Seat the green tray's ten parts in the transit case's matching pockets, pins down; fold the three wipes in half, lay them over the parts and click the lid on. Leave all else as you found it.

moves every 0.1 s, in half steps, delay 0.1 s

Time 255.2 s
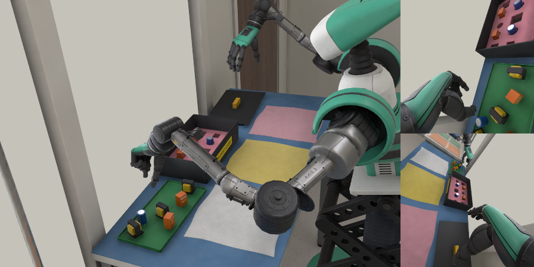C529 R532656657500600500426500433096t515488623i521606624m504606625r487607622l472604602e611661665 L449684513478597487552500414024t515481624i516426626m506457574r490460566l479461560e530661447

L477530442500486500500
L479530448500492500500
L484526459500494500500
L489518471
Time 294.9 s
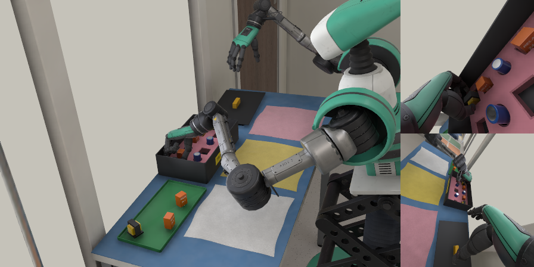C529 R532656657500600500426500433096t515488623i521606624m504606625r487607622l472604602e611660665 L463701564470591471590517460020t515477624i516429625m506457571r490459562l479461556e519675486

L501468498r500500502
L502454501r500500502l500500503
L504446501
L507442501m500500501
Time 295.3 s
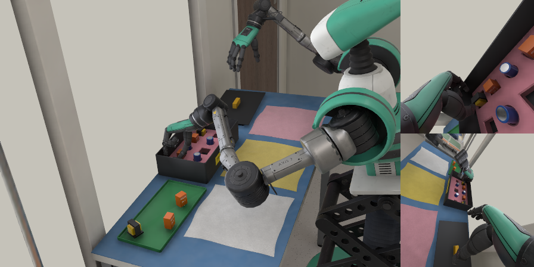C529 R532656657500600500426500433096t515488623i521606624m504606625r487607622l472604602e611660665 L463694564470591471590517460020t515478624i515428625m506457573r490460565l478461559e518673486

L506446499
L504460501
L502474501
L502488501
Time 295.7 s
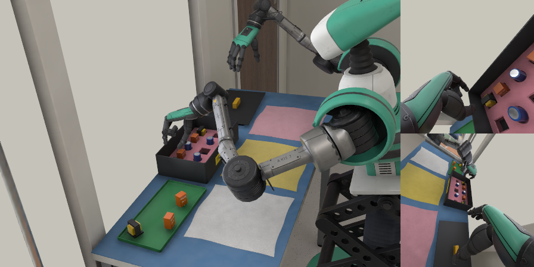C529 R532656657500600500426500433096t515488623i521606624m504606625r487607622l472604602e611660665 L464684564470591471590517460020t515478624i515428625m506457574r490460566l478461559e516669488

hold
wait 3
L497498488501500498500t500504501i500497500
L492498474501502496500t500508501i500493500
L485496445502508494500t500507500i500494500e506492441
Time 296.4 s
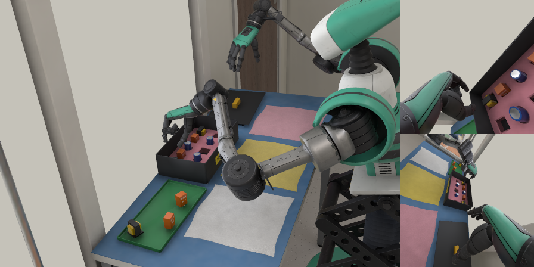C529 R532656657500600500426500433096t515488623i521606624m504606625r487607622l472604602e611660665 L464683563470591471590517460021t515478624i515427625m506457574r490460566l478461559e516669487

L476494420505512491500e512488416
L471494401504514488500
L468494394504516488500
L467498393503518490500
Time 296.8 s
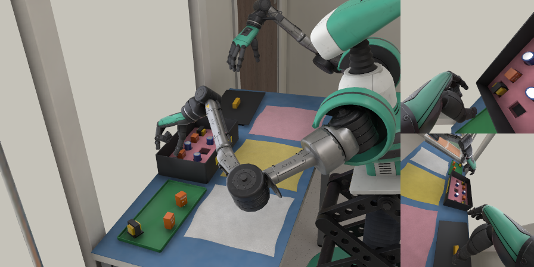C529 R532656657500600500426500433096t515488623i521606624m504606625r487607622l472604602e611660665 L460683549474593475588513454031t515485624i515421625m506457574r490460566l478461559e518667472

L465500392503518490500
L465504392503516490500
L465506392503516490500
L464506393500516490500
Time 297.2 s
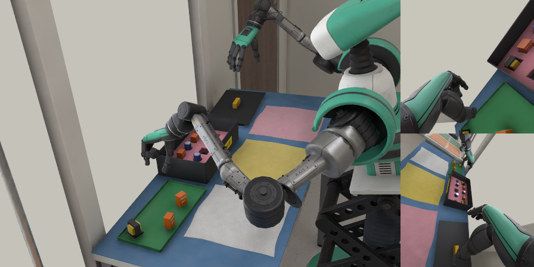C529 R532656657500600500426500433096t515488623i521606624m504606625r487607622l472604602e611660665 L453683527478596480582507443031t515485624i515421625m506457574r490460566l478461559e526664454

L464504393500516490500
L464506393502516491500
L466508395502516491500
L469512407501514493500e517480478
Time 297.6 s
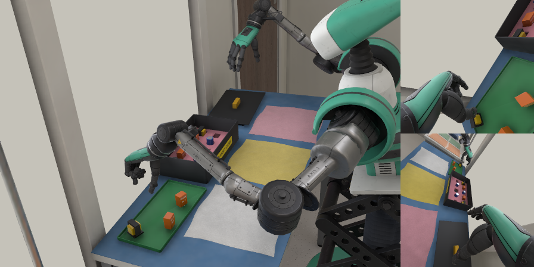C529 R532656657500600500426500433096t515488623i521606624m504606625r487607622l472604602e611660665 L446684505482597484575503434031t515485624i515421625m506457574r490460566l478461559e533659443

L475520425499512494500
L484532452500508497500
L493538477
L498532493
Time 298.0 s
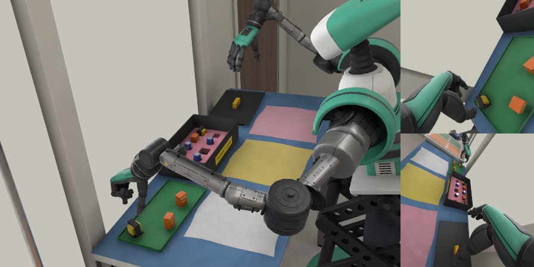C529 R532656657500600500426500433096t515488623i521606624m504606625r487607622l472604602e611660665 L440688489485598486569500428031t515485624i515421625m506457574r490460566l478461559e536656440

L500520500
L500510500
hold
hold
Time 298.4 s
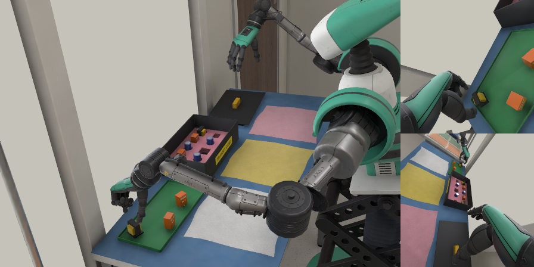C529 R532656657500600500426500433096t515488623i521606624m504606625r487607622l472604602e611660665 L440693488485598485569500427031t515485624i515421625m506457574r490460566l478461559e536657440

hold
L502502501
L502506501
L501516498
L501524498501500498500
